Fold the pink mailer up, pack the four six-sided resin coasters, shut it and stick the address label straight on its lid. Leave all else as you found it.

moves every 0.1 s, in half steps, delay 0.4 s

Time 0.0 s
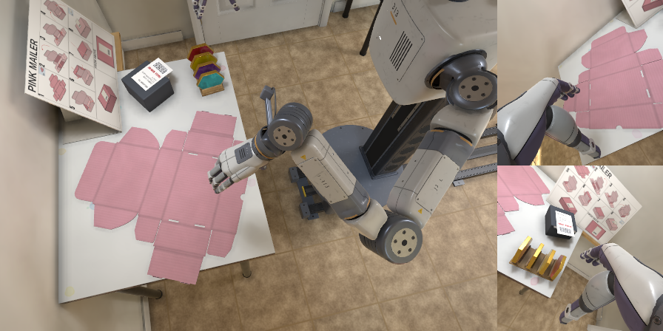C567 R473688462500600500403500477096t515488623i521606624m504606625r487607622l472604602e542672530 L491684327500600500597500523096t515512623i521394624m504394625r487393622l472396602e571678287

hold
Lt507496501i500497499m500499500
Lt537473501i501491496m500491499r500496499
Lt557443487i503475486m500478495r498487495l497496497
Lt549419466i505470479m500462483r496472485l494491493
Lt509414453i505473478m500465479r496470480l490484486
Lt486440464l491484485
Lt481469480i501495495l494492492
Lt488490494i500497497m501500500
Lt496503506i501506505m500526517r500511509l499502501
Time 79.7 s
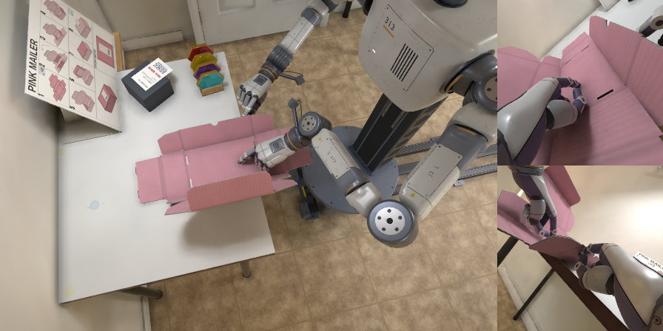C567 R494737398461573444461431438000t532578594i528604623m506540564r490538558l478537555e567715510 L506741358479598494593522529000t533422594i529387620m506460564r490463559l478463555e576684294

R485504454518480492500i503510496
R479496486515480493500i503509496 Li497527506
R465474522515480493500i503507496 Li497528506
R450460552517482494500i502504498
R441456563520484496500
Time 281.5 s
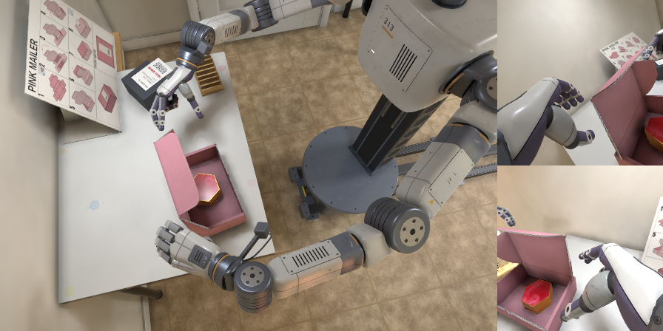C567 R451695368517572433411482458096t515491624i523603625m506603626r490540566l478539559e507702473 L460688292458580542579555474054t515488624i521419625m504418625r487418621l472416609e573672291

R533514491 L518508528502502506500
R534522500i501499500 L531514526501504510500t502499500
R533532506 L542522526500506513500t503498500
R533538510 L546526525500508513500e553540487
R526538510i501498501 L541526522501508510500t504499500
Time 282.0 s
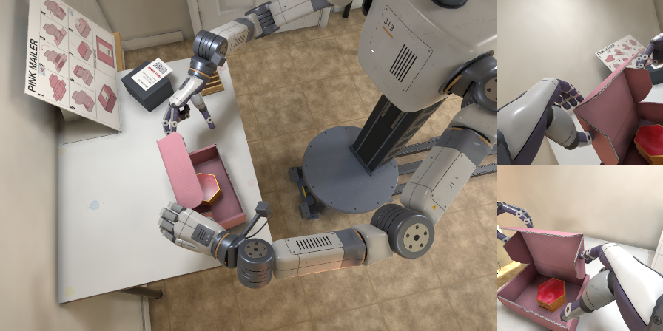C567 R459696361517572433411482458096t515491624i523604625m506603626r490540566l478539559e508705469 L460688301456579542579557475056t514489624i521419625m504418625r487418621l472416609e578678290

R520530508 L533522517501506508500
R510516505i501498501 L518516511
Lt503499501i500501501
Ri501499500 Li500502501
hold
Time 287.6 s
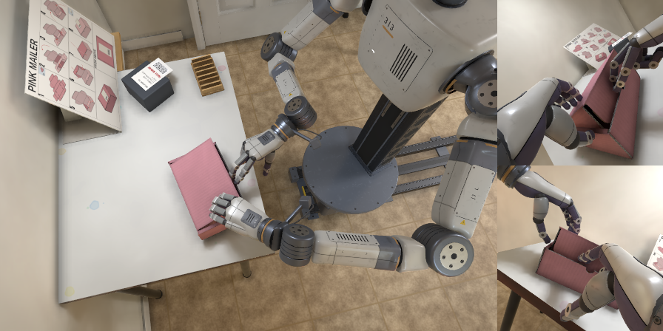C567 R498722339467582453422448464094t515491624i524599626m506602626r490540566l478539559e521720450 L485713311457586527573551455056t515488624i521416625m504418625r487418621l472416609e603691282

Re511508496
Re534524495 Li500509500
Re552536492
Re561538488 Li500509500
R508498504t500511501i500496499m500492500e558532492 L502506499i500509500
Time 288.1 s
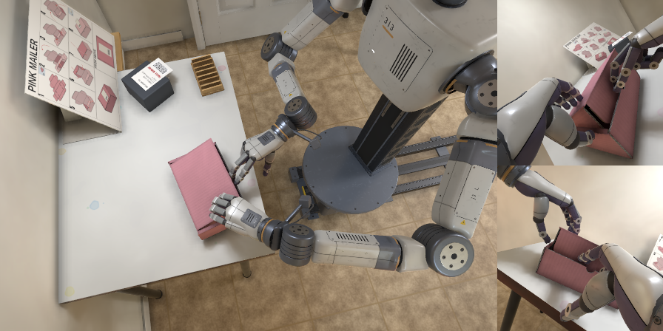C567 R498722339467582454422449464094t515491624i524599626m506602626r490540566l478539559e521720450 L485713311457586526574550455056t515488624i521416625m504418625r487418621l472416609e603690282

R530494515t500513501i500494499m500489500 L506514500498504501500
R540492539501498502500t500511500i500493499m500489500 L509520501496504501500
R520490575503494503500t500508499i500492499m500488500 L509522503496504501500
R487492603508490504500t500509500i500489500m500488500e472478614 L508522504496502501500
R457494619507486502500t500511500i500489500m500488500e455454641 L506522504496502501500i500505499
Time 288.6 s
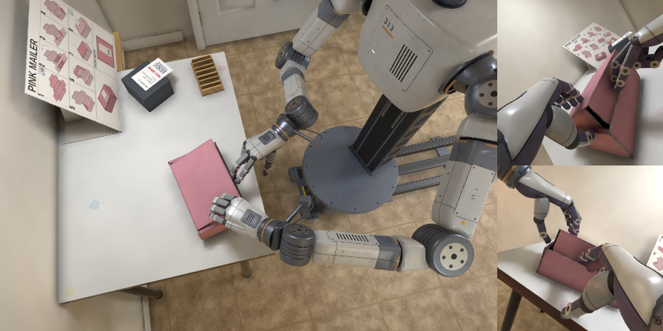C567 R498722339467582454422449463091t515494624i524598627m506601625r490540566l478539559e533728448 L485713311457586526574550455055t515488624i521418626m504418625r487418621l472416609e603691282

R440496620507484502500t500511500i500488500m500488500e453434654 L506522504i500504499
R432496621507486502500t500509500i500488500m500493500e460414656 L506522504i501502499
R430496615505488503500t500508500i500495500m500495500e469396651 L505528503497500499500i501502500
R428498614503488503500t500503500i500496500m500496500e483382642 L503536501494500494500i501501500
R424498615501488504500t500500499i500499500m500499500 L501540502492500490500i500501500
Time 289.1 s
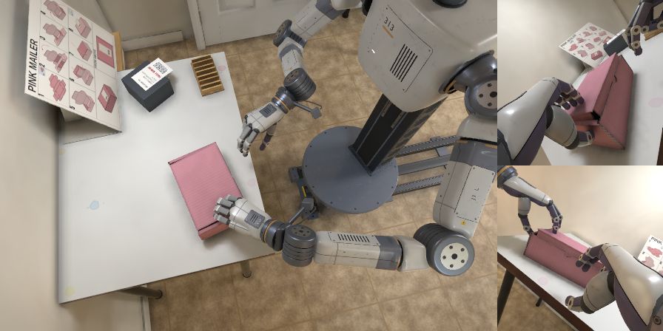C567 R498720363469583454427448455051t515513625i524581626m506579626r490540566l478539559e532725469 L487718312456586525572550452053t515488624i521422625m504418625r487418621l472416609e605693283

R422500616502490506500t500503499i500496499m500497499 Li500501500
R419502613500492506500t500502500i500499500m500499500 L499522503498502494500
R419504606499492509500t500504500i500498500m500498500 L497496503502502499500
R420504604497494509500t500500501i500501500m500501500 L495466504505502503500m501504501e501486491
R424502603494496513500 L494438502504500505500
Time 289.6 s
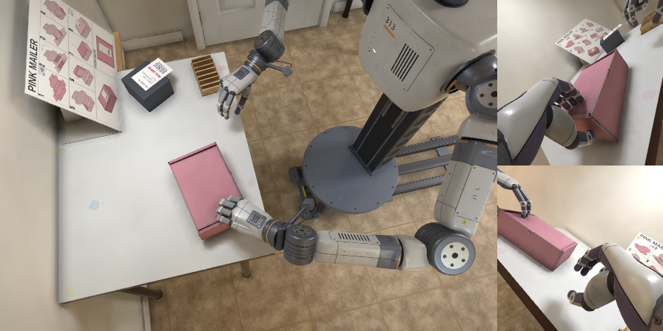C567 R483719390471584454433448447035t515521624i523572626m506571626r490540566l478539559e527698507 L488722312457588522573548451055t515488624i521419625m504416625r487418621l472416609e605694283

R425500604492498515500t500499500 L491424497502498506500i500499500m500501500
R421502606491502518500 L468430492507498508500i500498500
R413504606488504523500 L438440484513498513500i500497500m500499499
R406508598485508526500e540588481 L418458480515496514500m500499500
R406508581486510528500e521598462 L413468478515496514500
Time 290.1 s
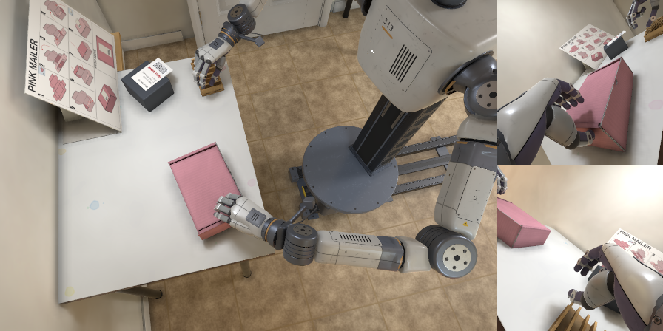C567 R461719421466580450442440444033t515523625i524571625m506571625r490540566l478539559e534675525 L487714312455586525571551452053t515488624i521421625m504419626r487418621l472416609e605692282

R421506536488508523500 L422472481511496513500
R442504496494504515500 L438474484508496510500
R467500483 L465486490504498505500
L488494495
hold
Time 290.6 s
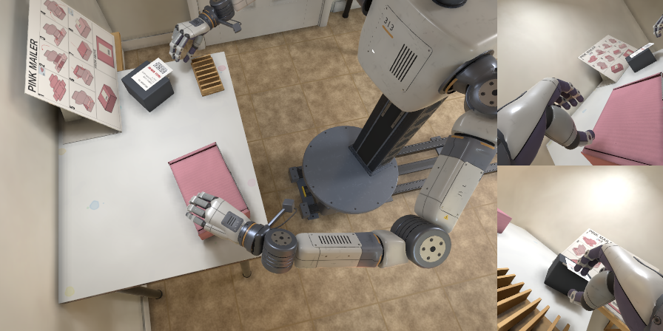C567 R438719445448565444454424454033t515523624i524571625m506571625r490540566l478539559e544690522 L470701308446577533566563460055t515488624i521418625m504418625r487418621l472416609e592691287

hold
R497500499
R485502486
R474500473
R471500469
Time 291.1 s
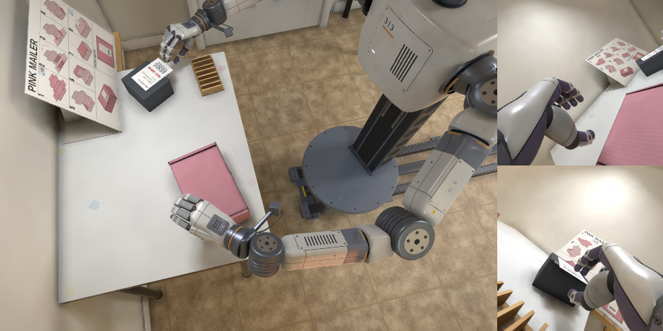C567 R432719443445562444457421456033t515523624i524571625m506571625r490540566l478539559e540697517 L463698307443575534564567462055t515488624i521418625m504418625r487418621l472416609e584690291

R475500475
R487500485
R496500495 L500500500
R500500500
hold
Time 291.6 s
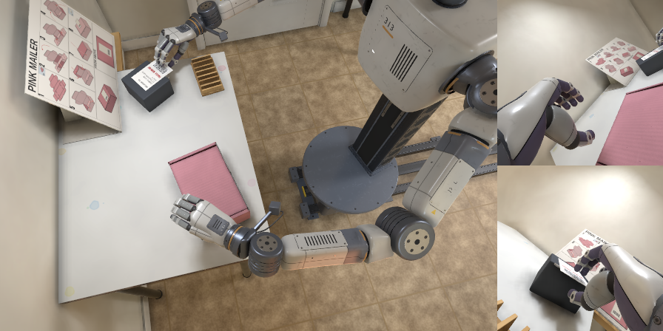C567 R427720439445562444457422455033t515523624i524571625m506571625r490540566l478539559e535697514 L463698307443575534564566462055t515488624i521418625m504418625r487418621l472416609e584690291

hold
Rt500505500i500496500m500495500 Lt500512500i500489500m500488500r500488500l500491498
Lt500523499i500480500m500477500r500477500l500482494
Rt500505500i500496500m500495500 Li500482500m500478500r500481500l500483493
Rt500504500i500496500m500495500 Lt500513498l500490495
Rt500504500i500496500m500495500 Li500495499r500495500l500496498
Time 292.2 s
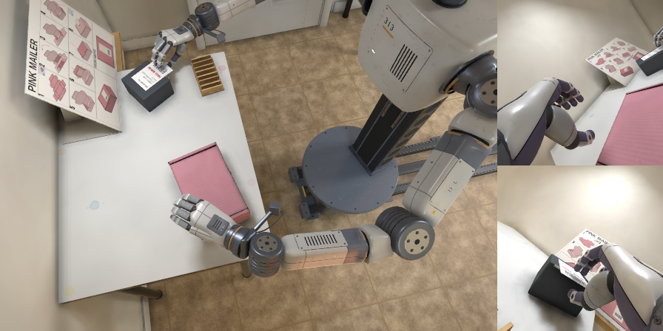C567 R426719437445562444457422456032t515523624i524571625m506571625r490540566l478539559e533698512 L463698307443575534564567462056t515488624i521418625m504418625r487417622l472415609e584690291

Rt500504500i500496500m500495500 Lt500502500
Rt500504500i500496500m500495500
Rt500504500i500496500m500495500
Rt500504500i500496500m500495500
Rt500504500i500495500m500495500
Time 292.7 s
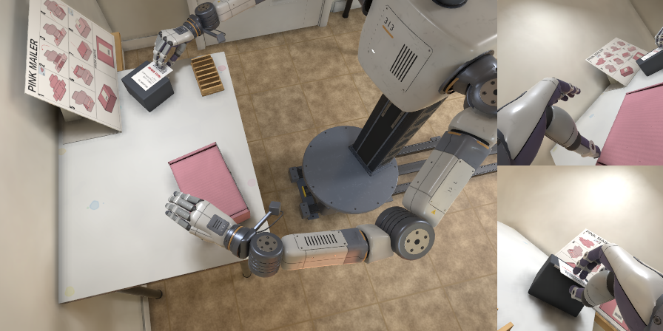C567 R426719437445562444457422456017t515531624i524564625m506562625r490540566l478539559e533698512 L463698307443575534564567462096t515512623i521396625m504394626r487394622l472397603e584690291

Rt500504500i500495500m501500500
Rt500505500i500495500m500501499
Rt500502500i500495500
Rt500508497i499497498m500495498
Rt501512495i498495497m500492498r500500497l501500498
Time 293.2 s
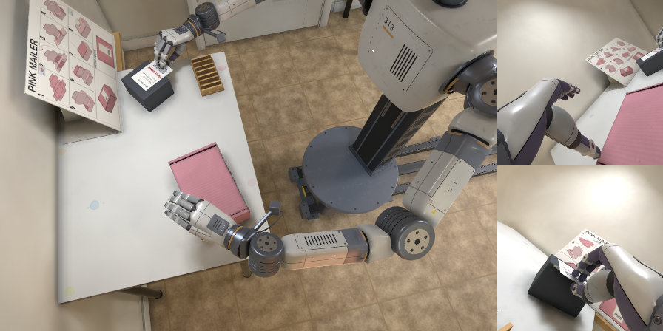C567 R426719437445562444457421456007t515535625i524558625m506557626r490540566l478539559e533698512 L463698307443575534564567462096t515512623i521395624m504393626r487393622l472395602e584690291

Rt501508497i499497498m500495499
R499504498500500500500t500506498r500500497l501500497
Rt500506498r500501498
Rt500507498r500501498l500501498
Rt501508497i499496499m499495498r500501498
